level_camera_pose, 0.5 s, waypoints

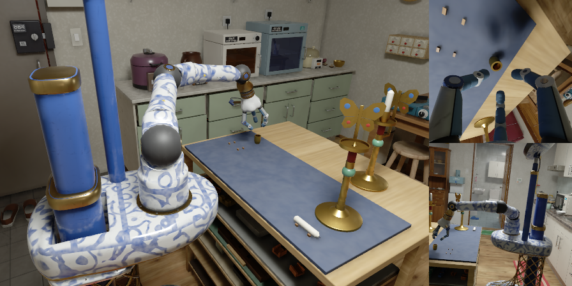R 196 518 1305, 33 92 20, 80 -39 46, 46, tips 0 -31 147, 27 15 147, -27 15 147. Base. Camera 1410, 1 43 90, 100 -2 0
R549629576533592520580461546046t500500500i500500500m500500500 B500500500

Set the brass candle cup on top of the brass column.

R552646578533592522577460550046t500501500m500501500
